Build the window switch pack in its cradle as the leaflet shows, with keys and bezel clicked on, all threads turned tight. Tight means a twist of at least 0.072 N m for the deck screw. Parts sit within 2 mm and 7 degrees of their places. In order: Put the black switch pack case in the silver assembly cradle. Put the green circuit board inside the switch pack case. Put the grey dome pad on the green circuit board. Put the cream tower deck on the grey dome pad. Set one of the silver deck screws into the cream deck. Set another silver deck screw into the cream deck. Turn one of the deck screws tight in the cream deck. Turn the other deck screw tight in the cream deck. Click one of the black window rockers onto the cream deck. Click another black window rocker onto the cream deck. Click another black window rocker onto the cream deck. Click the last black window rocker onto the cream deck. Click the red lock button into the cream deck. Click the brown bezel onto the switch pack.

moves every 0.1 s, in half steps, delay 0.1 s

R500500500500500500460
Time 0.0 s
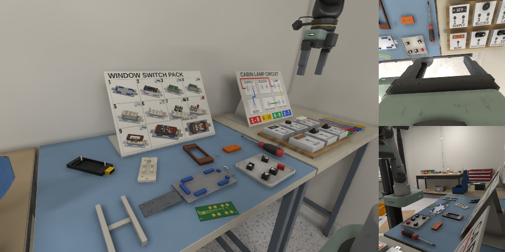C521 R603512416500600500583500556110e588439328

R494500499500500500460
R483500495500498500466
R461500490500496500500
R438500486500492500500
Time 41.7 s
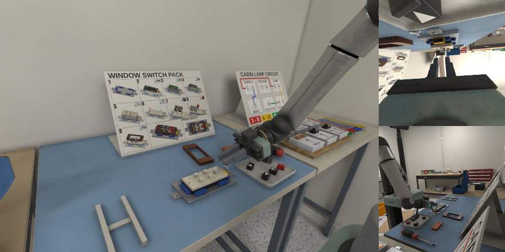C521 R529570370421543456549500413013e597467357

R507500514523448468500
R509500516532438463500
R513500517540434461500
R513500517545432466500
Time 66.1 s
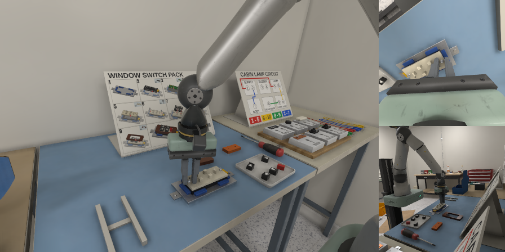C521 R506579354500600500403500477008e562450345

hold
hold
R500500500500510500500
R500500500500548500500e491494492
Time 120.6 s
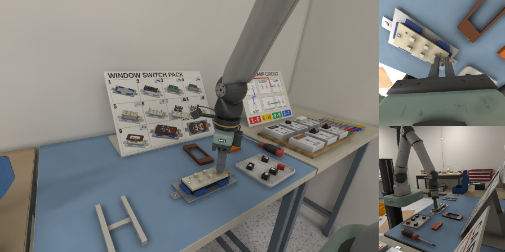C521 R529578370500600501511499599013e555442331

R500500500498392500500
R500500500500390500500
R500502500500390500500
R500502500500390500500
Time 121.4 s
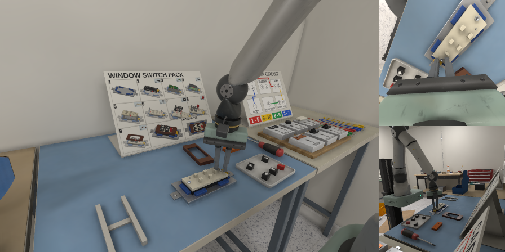C521 R529578370499600501401499514013e569445339

hold
hold
hold
R499504496500510500500
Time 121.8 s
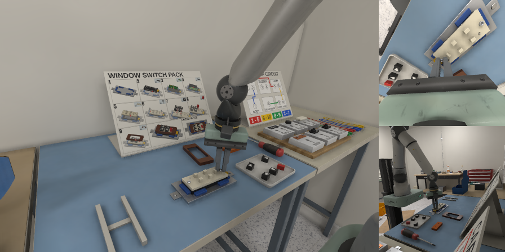C521 R529579370500600501401500513007e569445339

R499504496500548500500
R499504496498590500500
R497504495498610500500
R497504495498614500500
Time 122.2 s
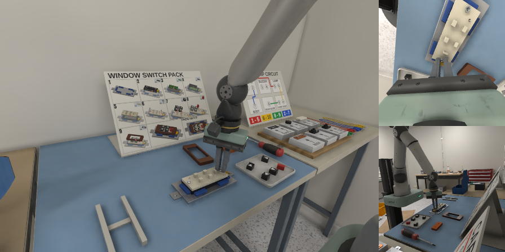C521 R529579370500600501430500571007e564443336

R497504495500612500500
R496504497500612500500
R496504497500614502500
R496504497500614502500
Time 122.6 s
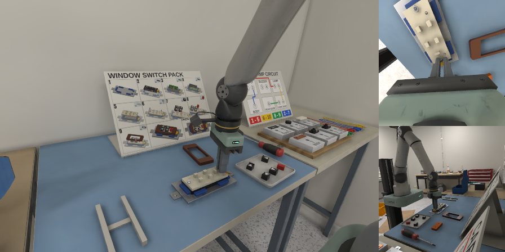C521 R529579370500600501495499600007e556442333

R496504497500614500500
R496506499500614500500
R496506499500614502500
R496506499500614502500
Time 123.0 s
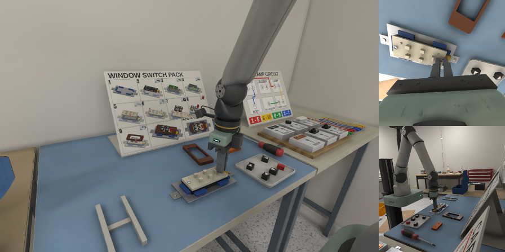C521 R529579369501600500571499570007e549442329

R496506499500614500500
R498506502500614500500
R498506502500614500500
R498506502500614500500
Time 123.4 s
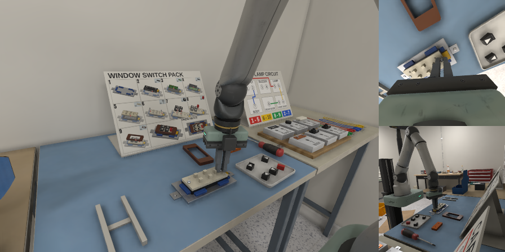C521 R529579369500600499598499482007e542442326

R500506502500614500500
R500506500502614500500
R500506500502614500500
R500506500500614500500
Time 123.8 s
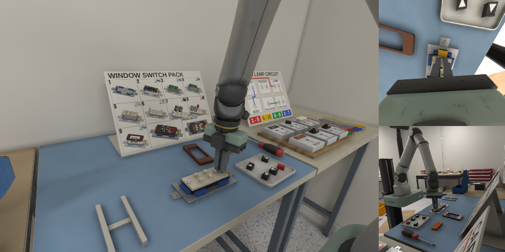C521 R529579369500600500561500421007e535443322

R500506500500614500500
R502506500500614500500
R502506498500614500500
R502506498498606498500
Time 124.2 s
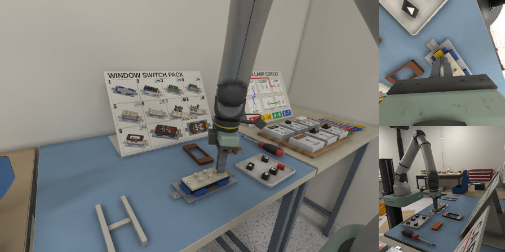C521 R528579370499600500481500402007e528445319

R500506498498566498500
R500506498500526500510
R501506496500508500506
hold
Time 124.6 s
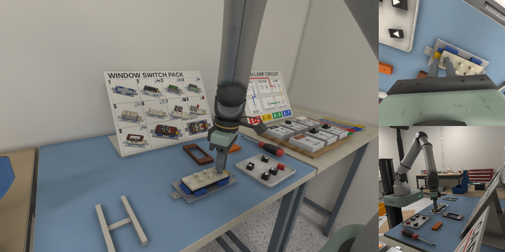C521 R529579370500600500454500411014e524447317

hold
hold
hold
R500502500500466500500
R500502498500430500500
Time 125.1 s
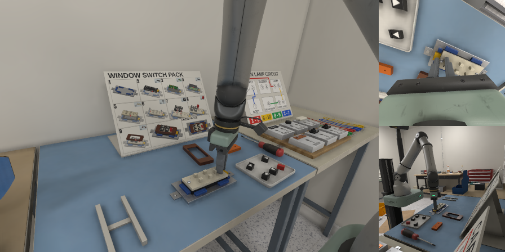C521 R529579369500600500471500404013e525446318

R502502500500418500500
R502502500500416500500
R500502500500416500500
R500504500500422500500
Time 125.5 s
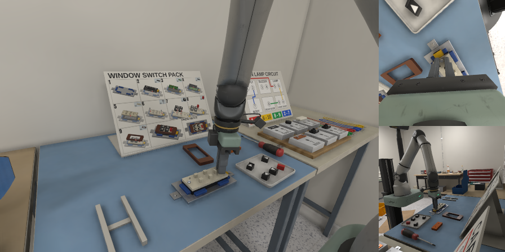C521 R529579369500600500533500406013e531444321

R500506500500452500500
R500510500500484500500
hold
R500510500498500500495
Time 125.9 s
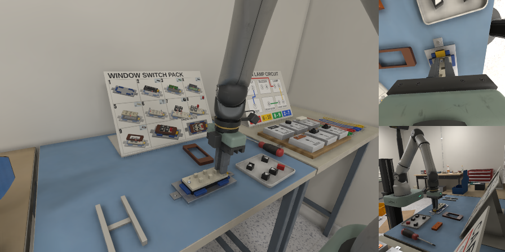C521 R529579369500600500547500411013e533444322

hold
R502510498500502500497
hold
R502510498498506500497
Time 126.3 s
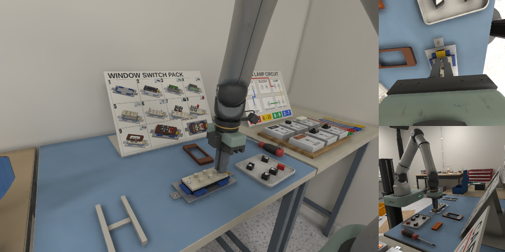C521 R529579370500600500547500411008e534444322

R502510498498530500500
R502510498500554500500
R500510498500566498500
R500510498498568500500
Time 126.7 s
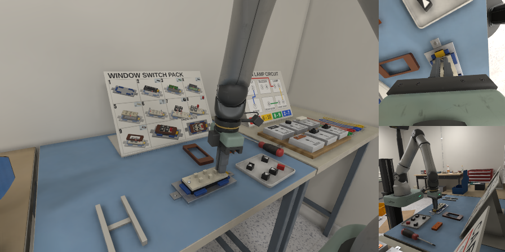C521 R529579370500600500510500401008e530445320

R500510498500568500500
R500510498500568500500
R500510498500568500500
R500510498500568500500
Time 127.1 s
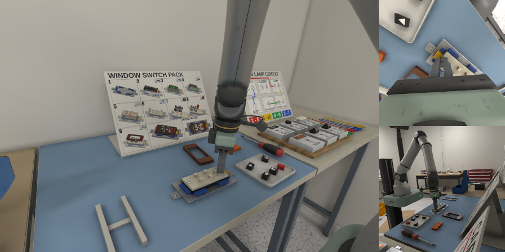C521 R529579370500600500462500407008e526446318

R500510498500568500500
R500510498500568500500
R500510498500568500500
R500510498500564500500
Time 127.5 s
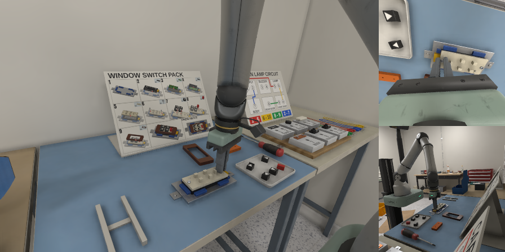C521 R529579370500600500423500436008e521448316

R500508498500542500500
R500506500
R500504500500506500500
R500504500500504500509
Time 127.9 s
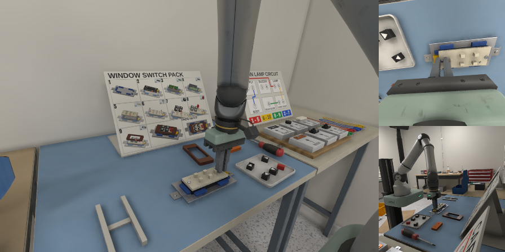C521 R529579370500600500416500446009e519449315

hold
hold
hold
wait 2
R498484500500502500511
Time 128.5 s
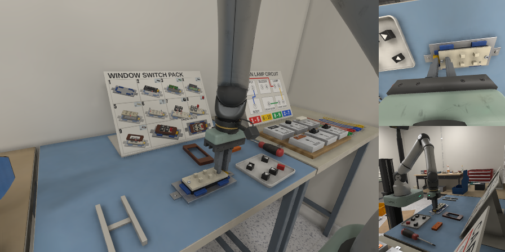C521 R529579369499600500416499446017e519449315

R500466502
R507464505500498500500
R520476514500494500500
R543488529500490500500
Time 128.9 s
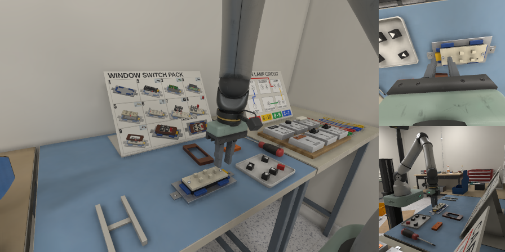C521 R532573372500600500418500443028e522446312

R566496539500484500500
R586500552500478500500
R598500560500474500500
R602500563500472500500
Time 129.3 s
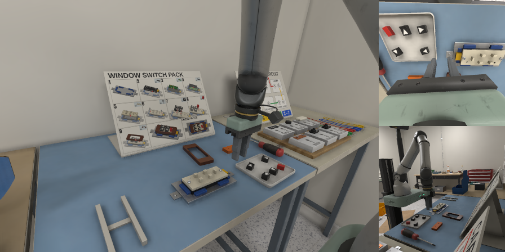C521 R552572383500600499429499429028e529447324

R602502563502474500500
R589508556502476500500
R575514545500480500500
R551522530500486500500
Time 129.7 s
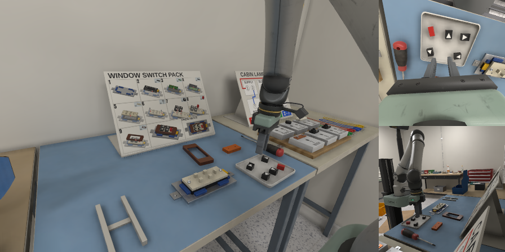C521 R569574394499600500441499419028e539451338

R531526518500492500500
R513522509
R504514503
R500506500
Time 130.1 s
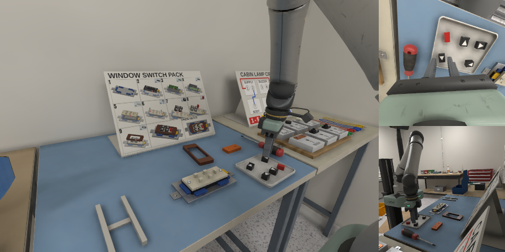C521 R573579396499600499444499417028e542454343

hold
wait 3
R498504500502498498500
R498508500502496498500
R498514500
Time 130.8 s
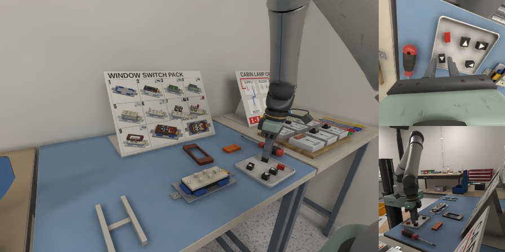C521 R573580396500600501445501416028e542454343

R500518500
R500514500
R500508500
R500504500
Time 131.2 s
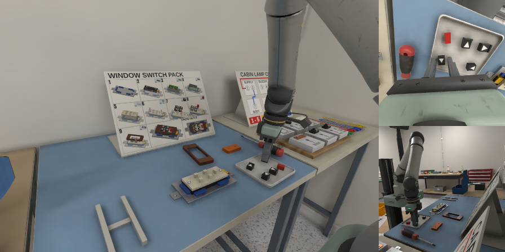C521 R573582396500600500445500416028e542456345

hold
hold
R500500500500500500472
hold
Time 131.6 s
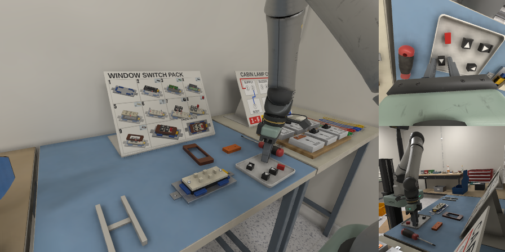C521 R573583396500600501445501416017e542456345

hold
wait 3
R500474500
R498448500
R489440494500494500500
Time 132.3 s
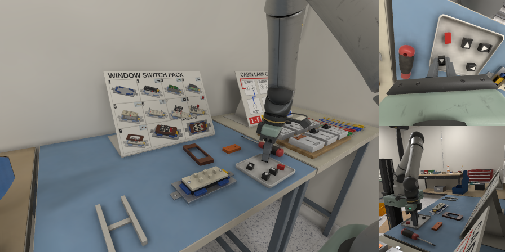C521 R572577396500600501445501416017e542453341

R478448487500486500500
R458468475498474500500
R436490463498460500500
R414500452500448500500
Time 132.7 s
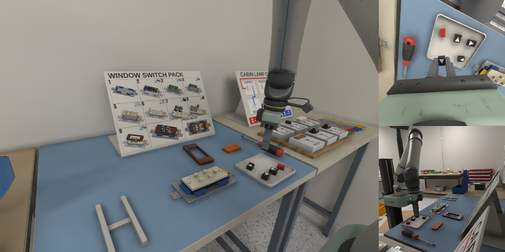C521 R565570392500600500459500409017e540446332

R401500444500440500500
R394500440500438500500
R394500440500436500500
R396500439500436500500
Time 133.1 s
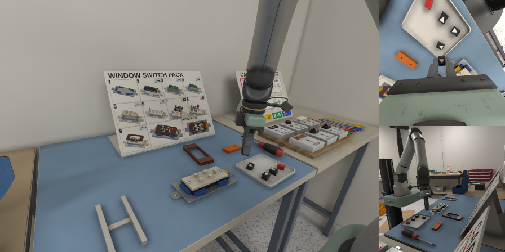C521 R541570378500600501509501400017e537441320

R398500441498438502500
R408502449498446502500
R427504457500456500500
R449506470500468500500
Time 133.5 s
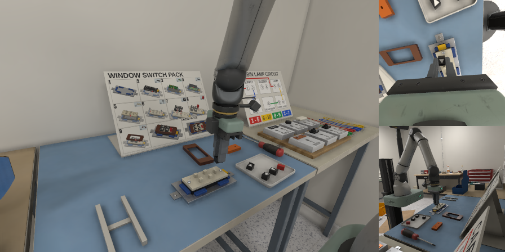C521 R522570368500600500545500411017e534440313

R469506484500482502500
R487504495500492502500
R496502497
R500502500
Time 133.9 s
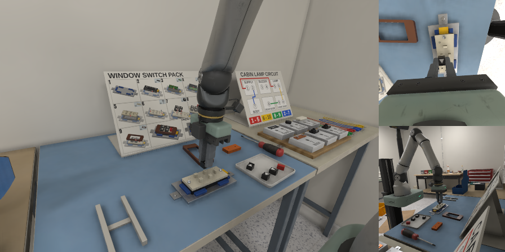C521 R516571365499600500557501418017e533440312

hold
hold
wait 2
R502504500500502498500
R504510503
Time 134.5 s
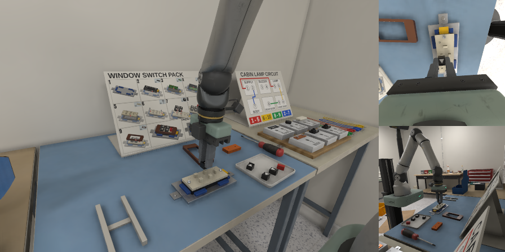C521 R517572365500600500556500417017e532440313

R502516502
R500518502
R500518500
R500516500
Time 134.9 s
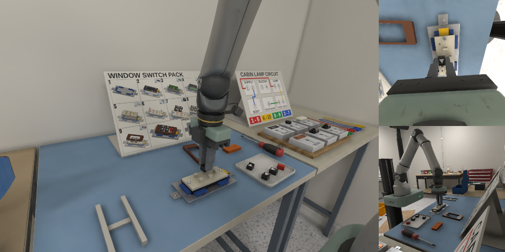C521 R517575365500600500556500417017e530442315

R500516500
R500514500
R500518500
R500518500
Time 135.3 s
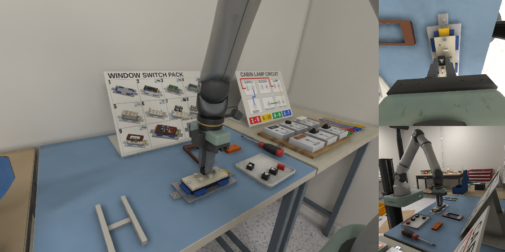C521 R517576365500600500556500417017e530443316

R500520500
R500518500
R500514500
R500506500
R500500500
R500496500
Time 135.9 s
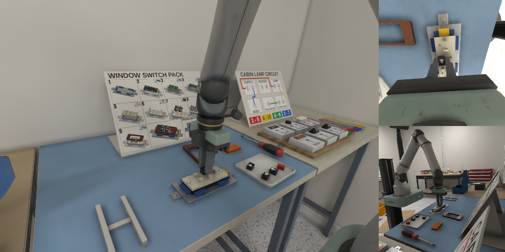C521 R517576365500600500556500417017e530443316

R500494500
hold
hold
R500498500498500500500
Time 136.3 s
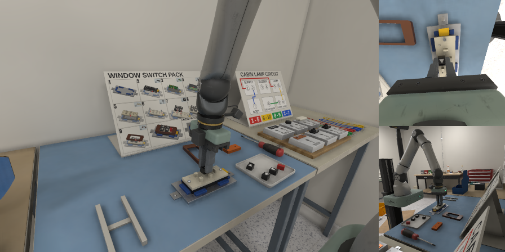C521 R517576365500600500556500417017e530442315

hold
R500500500
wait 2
R500504500
R500506500
